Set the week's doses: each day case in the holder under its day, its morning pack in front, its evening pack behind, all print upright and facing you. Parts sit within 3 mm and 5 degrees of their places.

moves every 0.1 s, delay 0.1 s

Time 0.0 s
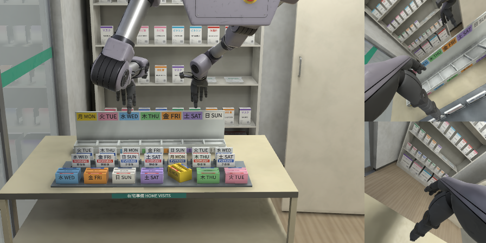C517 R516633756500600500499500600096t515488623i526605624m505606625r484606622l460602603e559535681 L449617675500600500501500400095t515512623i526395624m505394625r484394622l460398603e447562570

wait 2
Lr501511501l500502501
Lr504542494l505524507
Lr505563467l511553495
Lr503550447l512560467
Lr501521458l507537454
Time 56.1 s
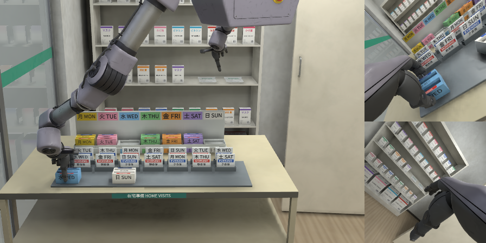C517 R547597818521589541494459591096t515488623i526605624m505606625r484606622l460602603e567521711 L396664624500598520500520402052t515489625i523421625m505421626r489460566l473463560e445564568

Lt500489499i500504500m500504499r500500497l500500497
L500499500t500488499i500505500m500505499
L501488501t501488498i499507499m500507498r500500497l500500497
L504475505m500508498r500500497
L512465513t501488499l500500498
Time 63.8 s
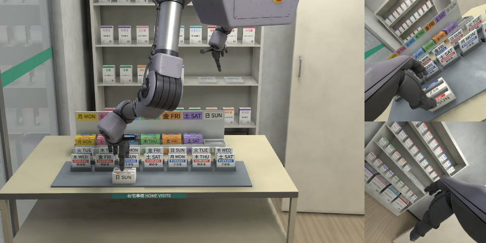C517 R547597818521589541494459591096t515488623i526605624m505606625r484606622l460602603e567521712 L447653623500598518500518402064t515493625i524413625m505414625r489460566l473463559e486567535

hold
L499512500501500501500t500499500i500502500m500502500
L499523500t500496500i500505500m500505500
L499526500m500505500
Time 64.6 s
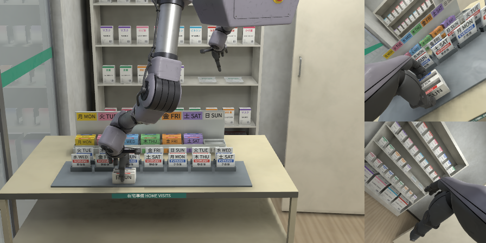C517 R547597818521589541494459591096t515488623i526605624m505606625r484606622l460602603e567521711 L447664624500598519500519402053t515489625i523420625m505420625r489460566l473463559e485571542

Lt500497500i500501500m500501500
Lt501492499i500503500m500503499r500500498l500499499
Lt501487499i500504500m500504499r500500497l500500497
L500501500m500505499
L500499500t500488499i499508499m500508499r500500497l500500498
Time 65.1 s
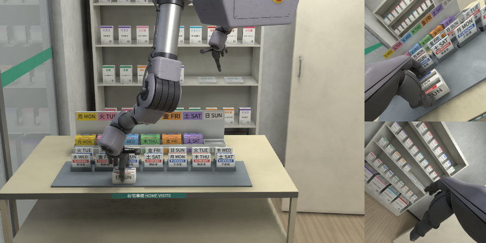C517 R547597818521589541494459591096t515488623i526605624m505606625r484606622l460602603e567521711 L447664623500598519500519402051t515487624i523421626m505421625r489460564l473462558e485571542

L500491502r500500497l500500498
L499480505500499500500l500500498
L496471511500493500500i500506499m500506498r500500497l500500498
L494467517500487500500
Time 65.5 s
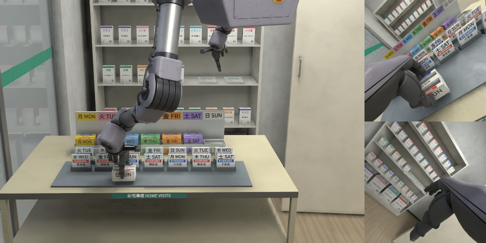C517 R547597818521589541494459591096t515488623i526605624m505606625r484606622l460602603e567521711 L447660624500598519501519402050t515488625i523422625m505422626r489460561l473463555e486570540

L494469519501484500500r500499497l500499498
L494473519501483500500
L494479518500482500500
L495484518500483500500t501487499r500499499l500499499
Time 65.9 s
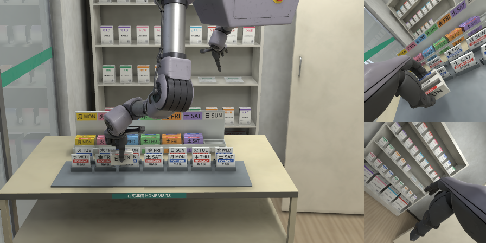C517 R547597818521589541494459591096t515488623i526605624m505606625r484606622l460602603e567521712 L444647632496598519522519404050t514488625i523422625m505422625r488459557l473462553e494571541

L495490519500484501500
L494494520500485501500
L495497520500487500500r500499499l500499499
L496499517500491500500
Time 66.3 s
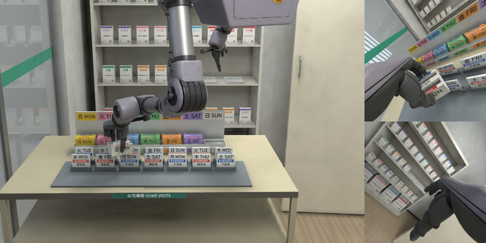C517 R547597818521589541494459591096t515488623i526605624m505606625r484606622l460602603e567521711 L441642640491598517544519412050t514488625i523422625m505422625r488458557l472461552e503574550

L498500510
hold
hold
hold
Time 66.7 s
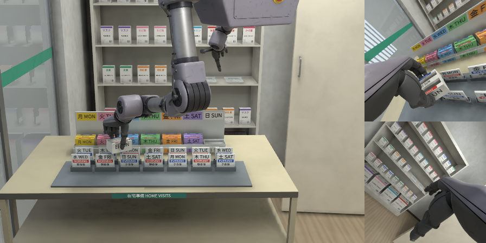C517 R547597818521589541494459591096t515488623i526605624m505606625r484606622l460602603e567521711 L440641644490598517551519416050t514488625i523422625m505422625r488457556l472460551e505575556

hold
hold
L499500499
hold
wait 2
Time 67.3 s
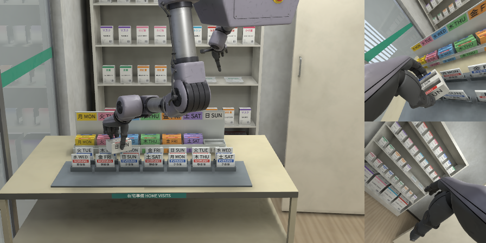C517 R547597818521589541494459591096t515488623i526605624m505606625r484606622l460602603e567521711 L440641644490598517551519416050t514488625i523422625m505422625r488457556l472460551e505575556

B500497496
B500489486
B499478472
B497466458
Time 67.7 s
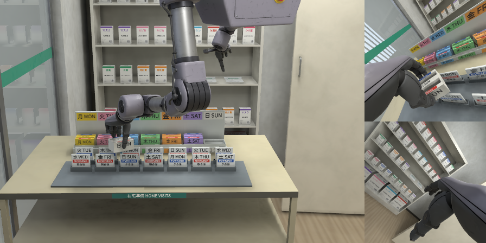C517 R555597819522589541497459591096t515488623i526605624m505606625r484606622l460602603e570521712 L443641648490598517548519415050t514488625i523422625m505422625r488457556l472460551e506575557

B495456446
B494449436
B493445429
B493443428
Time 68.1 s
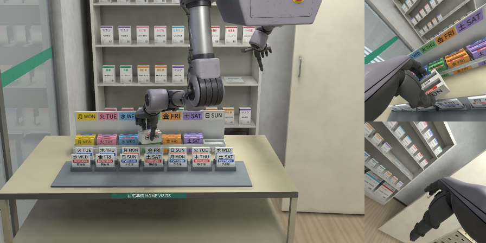C517 R612597822529589536512459590096t515488623i526605624m505606625r484606622l460602603e605521714 L473641672494598518533519408050t514488625i523422625m505422625r488457556l472460551e517575571

Lt502487498m500506499 B493443428
B494446432
B494452438
B495458446
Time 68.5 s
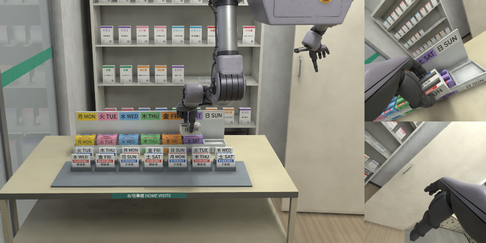C517 R680597812536589529531459586096t515488623i526605624m505606625r484606622l460602603e651521707 L513641695497598519513519403050t515488624i523422625m505422625r488457556l472460551e535575586

B497469460
B498480475
B499492489
hold
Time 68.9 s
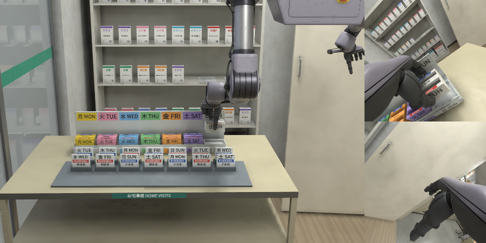C517 R714597801539589525540459582096t515488623i526605624m505606625r484606622l460602603e678521698 L535642702499598519502519402050t515488624i523422625m505422625r488457556l472460551e547575593

hold
hold
hold
hold
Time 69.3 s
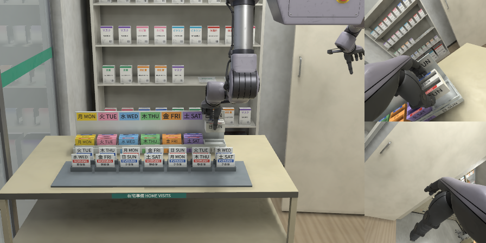C517 R713597801539589525540459582096t515488623i526605624m505606625r484606622l460602603e678521698 L534642702499598519502519402050t515488624i523422625m505422625r488457556l472460551e547575593

L500513504
L501526508
L501530509
L501526506
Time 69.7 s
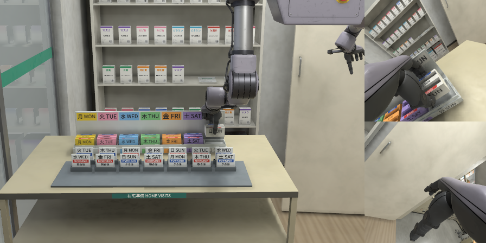C517 R713597801539589525540459582096t515488623i526605624m505606625r484606622l460602603e678521698 L534649705500598519502519402050t515488624i523422625m505422625r488457556l472460551e547576597

L501519502
L500513500
L500509500
L500508500
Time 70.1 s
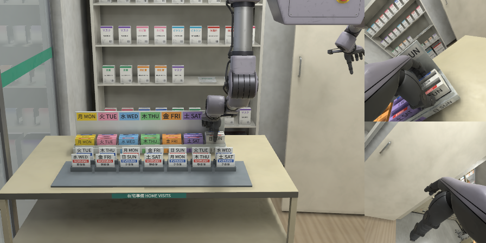C517 R713597801539589525540459582096t515488623i526605624m505606625r484606622l460602603e678521698 L535657706500598519502519402050t515488624i523422625m505422625r488457556l472460551e548577602

Lt500487499
hold
L500500500
hold
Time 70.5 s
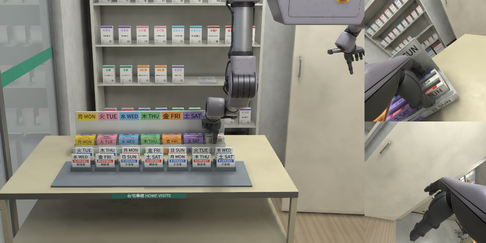C517 R713597801539589525540459582096t515488623i526605624m505606625r484606622l460602603e678521698 L535658706500598519502519402050t515488624i523422625m505422625r488457556l472460551e548577603

Lt500490499i500504499m500505499
Lt500497500i500501500m500502500
L500499499t500501500i500499500m500499500
L500498499
L500496499t500501500i500499500m500499500
L500489500i500499500m500499500
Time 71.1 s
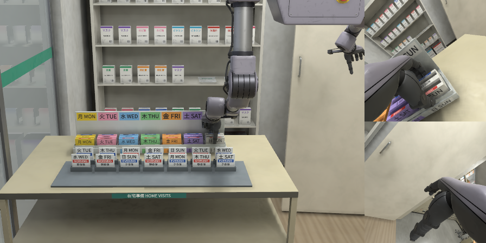C517 R713597801539589525540459582096t515488623i526605624m505606625r484606622l460602603e678521698 L535658705500598519502519402053t514489624i523421625m505421625r488457556l472460551e548577603

L500481499t500503500i500497500m500497500
L500473497i500496500m500496500
L500469496t500501500m500496500r500502505l500501504
L500478497r500503506
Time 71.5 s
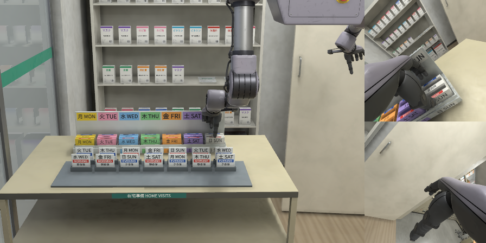C517 R713597801539589525540459582096t515488623i526605624m505606625r484606622l460602603e678521698 L535648705499598519502519402059t514492624i524417625m505418625r488457556l472460551e548577599

Lt501499500i500499500r500503507l500501505
Lr500501505l500501504
Lr500500504l500501504
hold
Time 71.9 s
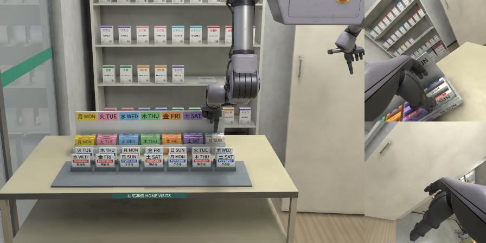C517 R714597801539589525540459582096t515488623i526605624m505606625r484606622l460602603e678521698 L535645704500598519502519402059t515491624i524416625m505416625r489461564l473462557e548576596

hold
L499500500
hold
hold
L500500500
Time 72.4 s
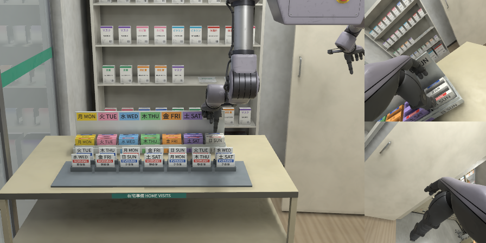C517 R713597801539589525540459582096t515488623i526605624m505606625r484606622l460602603e678521698 L535645704500598519502519402059t515491624i524416625m505416625r489460566l473462559e547576596

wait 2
L507499488497503500500t500496500i500504500m500504500
L513499475495505500500t500493500i499507500m500507500
L515499470494505500500t500490500i499510500m500510500
L513499475495505500500t500489500i499511500m500511500
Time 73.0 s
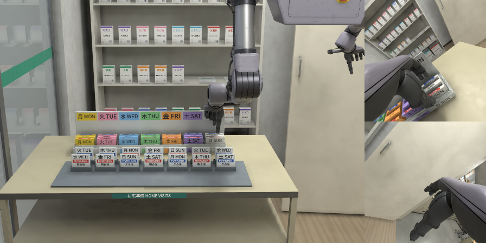C517 R713597801539589525540459582096t515488623i526605624m505606625r484606622l460602603e678521698 L538644697500599515498515401050t515486624i523421625m505421625r489460566l473462559e549575592

L508499486497503500500t500489500i499511500m500511500
Lt500490500i499507500m500505500
Lt500495500i500505500m500505500
Lt500497500i500503500m500504500
